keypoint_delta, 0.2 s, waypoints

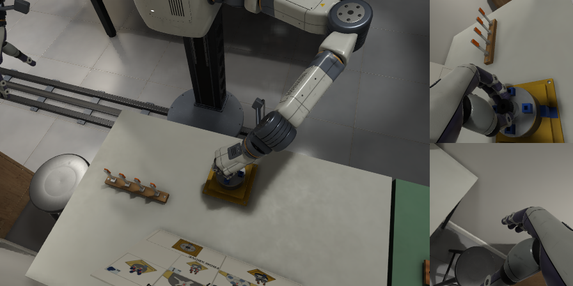R -564 543 520, 0 100 0, -32 0 -95, 96, tips 15 -12 123, 21 106 124, 4 106 125, -13 107 122, -28 104 102. L -6 744 333, 1 100 0, 99 -1 10, 18, tips 15 -29 124, 24 -62 125, 6 -63 125, -10 -43 56, -22 -42 51. Camera 834, -6 87 48, 100 7 0

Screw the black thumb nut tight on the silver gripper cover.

R500500500 L500500500483500488515500512t500488497i499506499m500506498r500500500l500500500
